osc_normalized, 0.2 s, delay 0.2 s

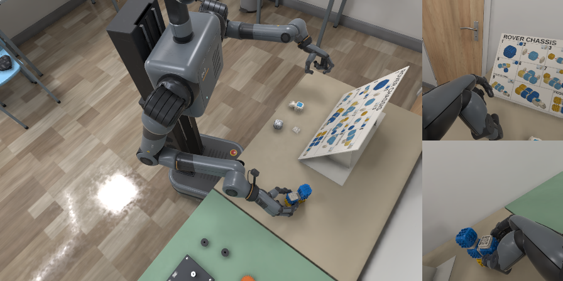R 496 -274 64, 69 58 -43, 61 -79 -6, 31, tips 19 22 124, 26 71 125, 6 68 124, -14 43 57. L 501 302 115, 18 -65 -74, -97 -25 -1, 22, tips 17 -20 108, 26 -73 109, 6 -44 75, -13 -40 66. Base. Camera 404 -598 1003, -25 44 -86, 94 32 -11

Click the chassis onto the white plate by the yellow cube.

[-0.006, 0.001, -0.025, 0.000, 0.000, 0.000, 0.66, 0.000, 0.000, 0.000, 0.000, 0.000, 0.000, 0.000, 0.000, 0.000, 0.000, 0.000, 0.000, 0.000, 0.000, 0.000, 0.000, 0.000, 0.000, 0.54, 0.000, 0.000, 0.000, 0.000, 0.000, 0.000, 0.000, 0.000, 0.000, 0.000, 0.000, 0.000, 0.000, 0.000, 0.000]
